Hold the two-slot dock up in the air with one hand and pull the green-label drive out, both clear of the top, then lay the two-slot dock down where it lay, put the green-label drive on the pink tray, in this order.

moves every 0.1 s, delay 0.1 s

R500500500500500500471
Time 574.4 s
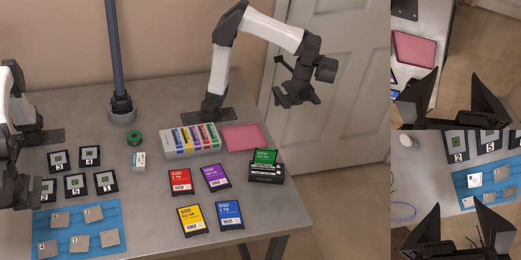C545 R400749429500600500597500523075 L590749535501600501597499523075

R503499500500499499500 L500500498500499500500
R507498500499497497500 L501501495500497500500
R515496500497494494500 L502503490501494501500
R525494501496491490500 L503505483501490501500
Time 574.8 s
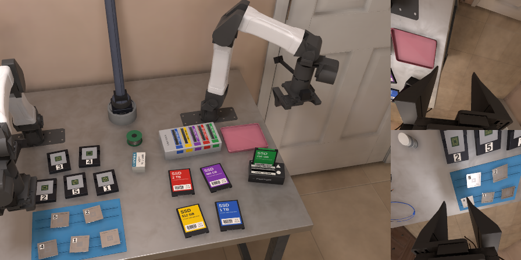C545 R402748429504600498596497526046 L590749533500600501596499526075

R532492502495488486500 L505506476501485501500
R536490502494486485500 L506507470502481502500
R538489503493486485500 L507509466502479502500
R538489503493486484500 L507509465502479502500
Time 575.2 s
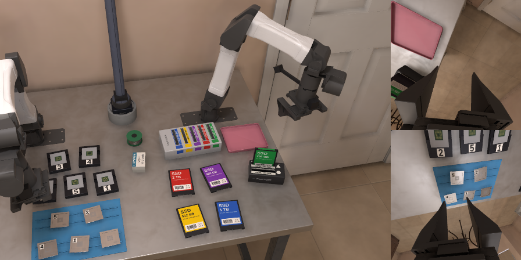C545 R415745429522597493589483542046 L592752523497600503588501547075

R538490503494486484500 L507508465502479502500
R537490502494485485500 L507508465502479502500
R537490502494485485500 L507509464502478502500
R537489503494486484500 L507509464502478503500
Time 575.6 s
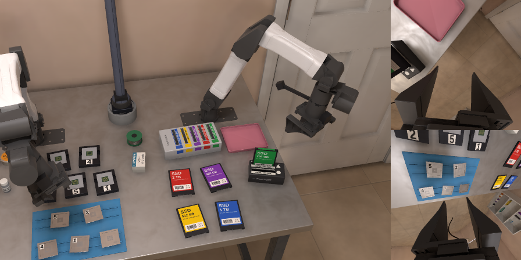C545 R429741429543590491575471560046 L594755509494600504572501570075

R537489503494486484500 L507509464502478503500
R537489503494486484500 L506509464502478503500
R537489503493485484500 L502509464502478502500
R536489503493486485500 L498509465502479503500
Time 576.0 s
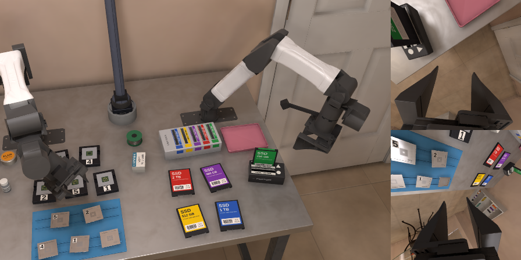C545 R443737430562578493555463575046 L596759496490599504549501587075

R536489503494486485500 L491509465503479503500
R537488504494486484500 L486509465503479503500
R536489504494486485500 L482508468502480503500
R535490503494486485500 L482507473502483503500
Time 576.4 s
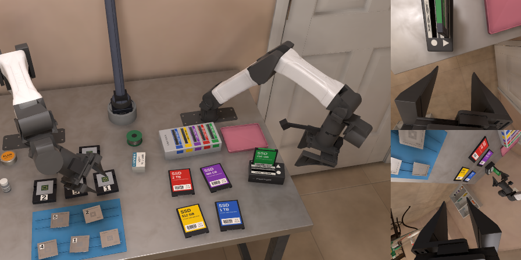C545 R455734431575566498536461585046 L592762485486599504527500596075

R529492503495488488500 L485505478501487502500
R521493502496491491500 L489503486501491501500
R513495501498495495500 L493502492501495501500
L497501496
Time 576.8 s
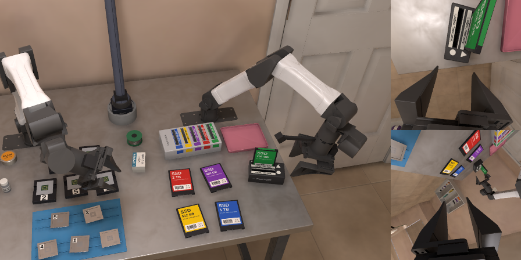C545 R465731431583555506518463591046 L587763477483598504511498599075

L499501498500499500500
hold
L500500500
L496500500500500502500
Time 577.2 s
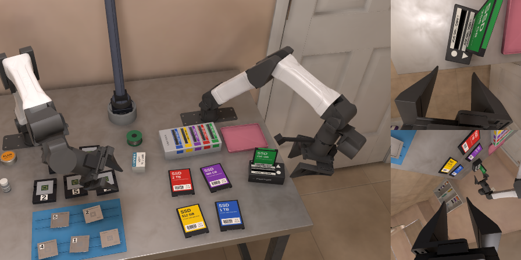C545 R465731431584555506518463591046 L586764477483598504510498599075

L489502500500500504500
L480504502500500507500
L472506503500501510500
L470509502501501513500
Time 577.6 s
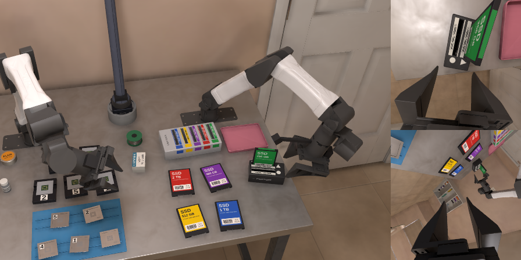C545 R465731431584555506518463591046 L580765478475597504511498599075

L472513502501501514500
L477517501501500515500
L479520501501500516500
L483519501500500515500
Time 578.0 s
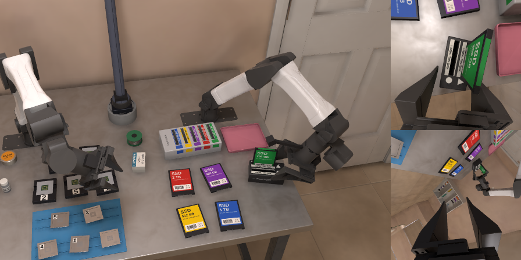C545 R465731431584555506518463591046 L572770479459591506512499599075

L487515501500500512500
L491509501500500508500
L495504501
hold
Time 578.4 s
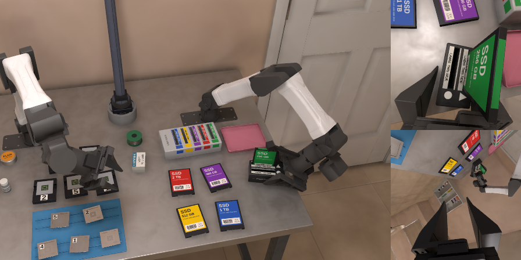C545 R465731431584555506518463591046 L567775479447585506512500599075

L499500501501500501460
L500501500500500501460
L500501500500500501460
L499501500500500500490
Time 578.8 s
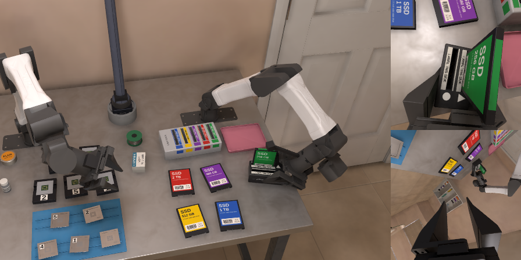C545 R465731431584555506518463591046 L567775479447584507512500599059

L500501500500500500490
L500501500500500500490
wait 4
R506500501499498498500 L500497500499500499500
R512499502498497496500 L499491499
R521498503497494494500 L495480495497498497500
R529497504496492492500 L489470490496496497500
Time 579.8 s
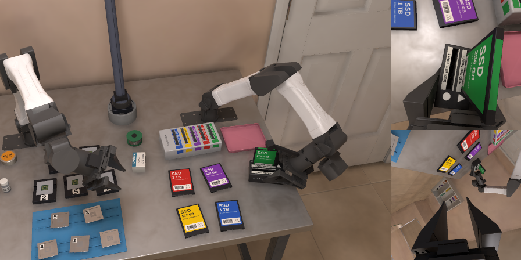C545 R468730431585552507514465592046 L567774479448585506512501599059

R535497505496490490500 L478464482496494498500
R538496506495489489500 L469465475498491501500
R539496506495489489500 L461470469501489504500
R539496505495489489500 L457475466503487507500
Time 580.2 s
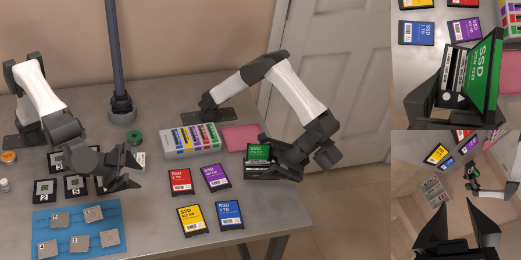C545 R481729433589542515498470595046 L559762471451587498504505600059

R539496505495489489500 L455478464505486508500
R538496506495490490500 L454479463505486509500
R538496506496490490500 L454479462505486509500
R538496506496489490500 L455479461505487509500
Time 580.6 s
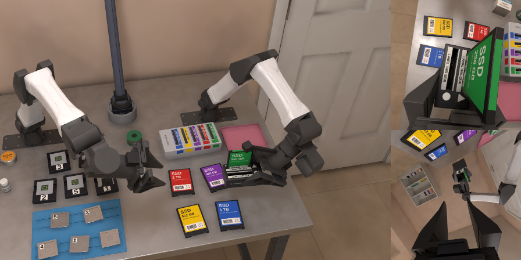C545 R497727434592530526480479596046 L540754456444582493484498599059

R537497506495489489500 L456480462505487508500
R535497507495490490500 L459480465504488508500
R527498505497492492500 L467484473503490507500
R519499504498495495500 L477488482502493505500
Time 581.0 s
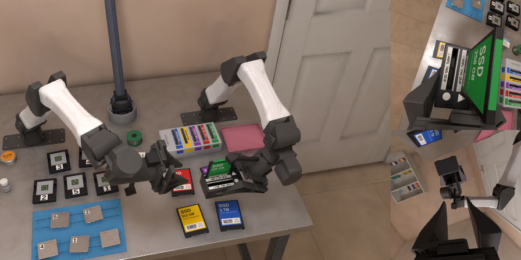C545 R509726436591521535467487593046 L527749445439579489471491595059

R510500503499497497500 L487492491
hold
hold
hold
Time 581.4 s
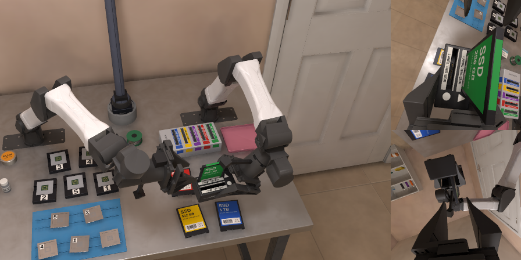C545 R512726437591519538463490592046 L523747442438578488467488594059

R506501502501500499500
R511503505501501498500
R517504508502502497500
R521506510502502497500
R523504509502502498500 L499496498499499502500
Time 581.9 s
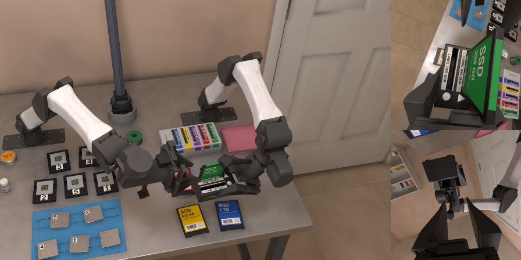C545 R516727438591516537464489593046 L523747442438578488468488594059

R522504509501501499500
R521503509 L498495499
R520503509
R516502507 L498496499
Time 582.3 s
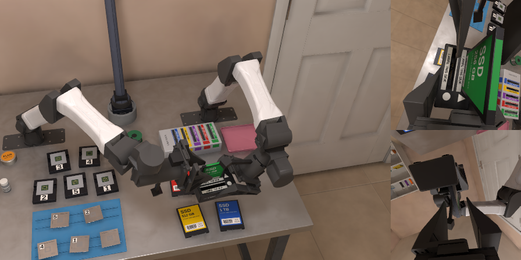C545 R524729441592514536465489593046 L523747441438578488467488594059

R512502505
R507502503
R503501501500500500460
R501501500500500500460
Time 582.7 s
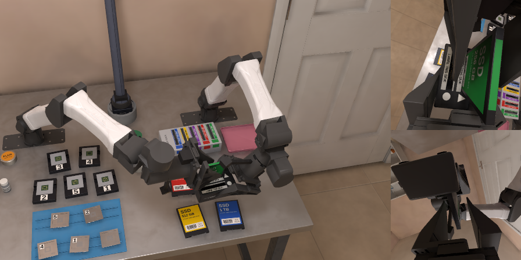C545 R529729443592514536465489593046 L523747441438578488467488594059

R501501500500501500460
R501501500500501500480
hold
hold
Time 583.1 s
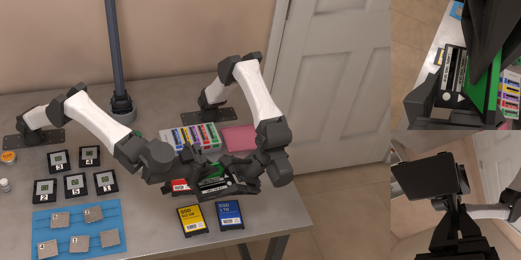C545 R530729443592513536465489593007 L523747441438578488467489594059

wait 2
R501494499499500498500 L500499500500500501500
R502487499497499496500 L502502500501500499500
R504481499495499494500 L503506501501500497500
R504475499494499492500 L505510502502501495500
R504471498493499490500 L507514504503501493500
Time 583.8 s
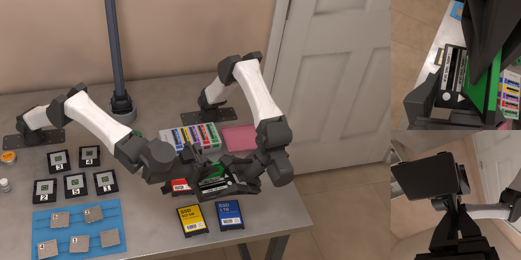C545 R530728443592514536465490593006 L523747441439578488467489594059

R504469498492499488500 L509516504504501491500
R505465499490499487500 L510518505
R506460499489499485500 L511519505504502490500
R506457498489499484500 L512522506505502488500
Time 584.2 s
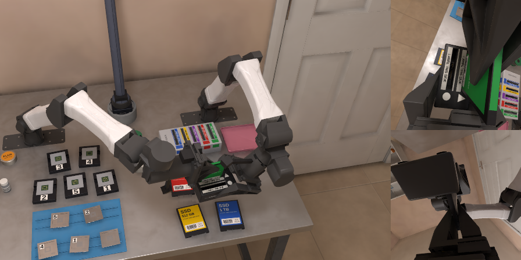C545 R530727444592513536465491593006 L523748441439578488467488594059

R505454498489498483500 L514524507506502486500
R505453498488498483500 L515525507
R504463500490499487500 L510515505504502491500
L504506502
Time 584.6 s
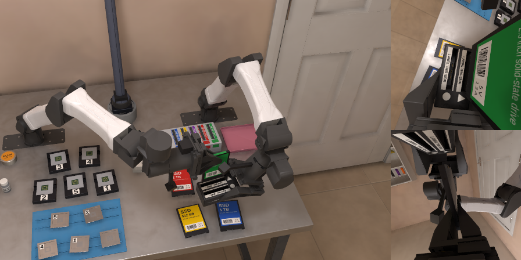C545 R531716443593505536463504593006 L527754443448585493467487594059

R501491499
hold
hold
R500498504497499497500 L505501505499503500500
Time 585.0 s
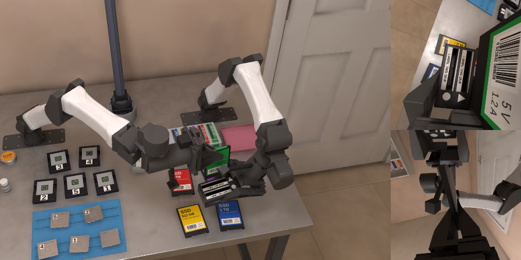C545 R531715443593504536464506593006 L527754443449586494467487594059

R500501508494497496500 L512503512498505500500
R500507515490495495500 L522506522496508500500
R501511522486493494500 L533509531495511499500
R501513527484491492500 L539511538495514499500
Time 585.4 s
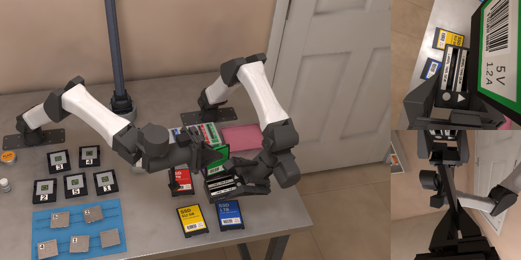C545 R531718448591504541459518589006 L535757450450586495476491597059

R501514528482490492500 L542511541494515499500
R501515528482490492500 L542512542494515500500
R501515528482491491500 L542512542494514500500
R502516529482491491500 L541514541495514500500
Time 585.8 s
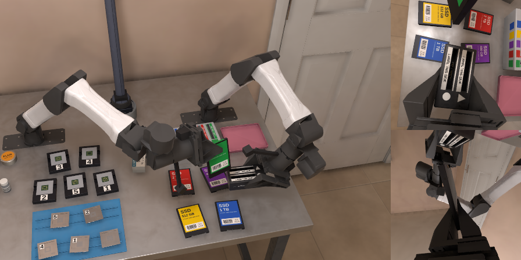C545 R532723457587506550452538579006 L550761463451587498493498600059

R502517529482490491500 L539516538497513501500
R502516529482490492500 L531521532499511503500
R501516529482490492500 L523525525501508504500
R501516529482491492500 L513523516502505504500
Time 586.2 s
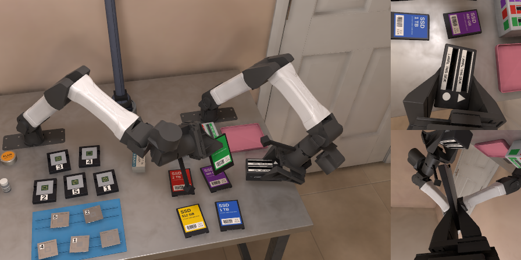C545 R533730468581510558448559562006 L564768476450587502509502600059

R501516529482491492500 L507519509502503504500
R502516529483490492500 L502512504
R502517529483490491500 L499507501501500502515
R502517528482490491500 L499503500
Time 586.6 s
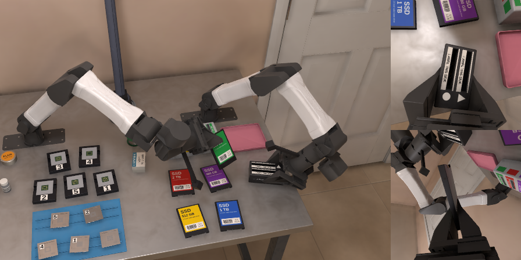C545 R534737479574517565448575540006 L567775479448585506512501599059

R501518527482491492500
R501517527483491492500 L499502501
R501516525484492493500
R501512520487493494500 L500502500
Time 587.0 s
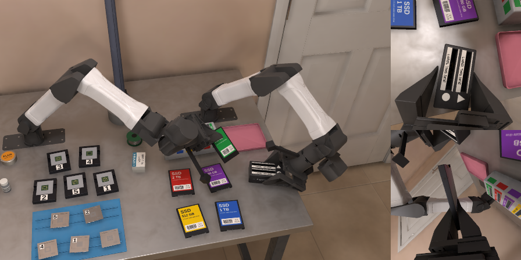C545 R534745490568527569453587513006 L567775479447584506512500599074

R501508514491495495500
R501504508
hold
hold
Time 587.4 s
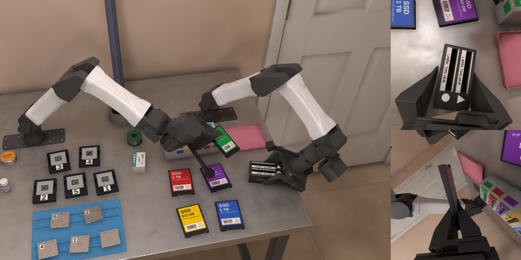C545 R535747494566530569455589504006 L567776479447584506512500599074

L502495500499500499500
L503487499497501497500
R501500500 L501476500494502494500
L498467502492504492500
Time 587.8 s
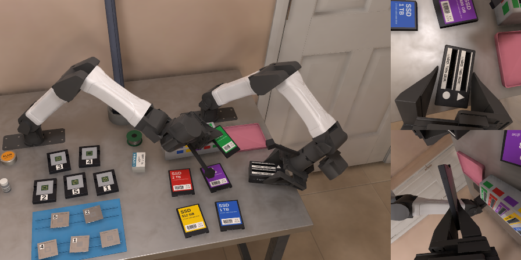C545 R535747494566530569455589504006 L567771479450586503513504599074

L487465505491508491500
L478466507490512491500
L470468509490515491500
L467470510490517491500
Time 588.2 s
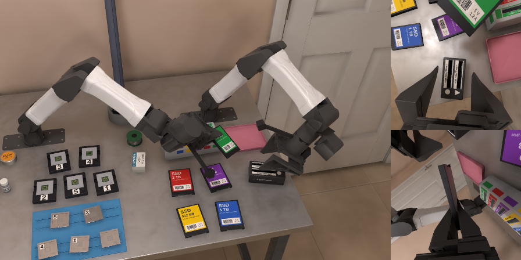C545 R535747494566530569455589504006 L560758481459591498527514595074

L466470510490517491500
L466470510490517491500
L466471510490517491500
L467472509490517492500
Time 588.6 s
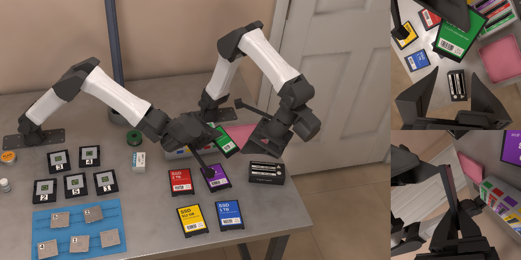C545 R535747494566530569455589504006 L547747485469595493549522584074

L470480508492515494500
L475490506495512495500
L482500504498507497500
L490505502
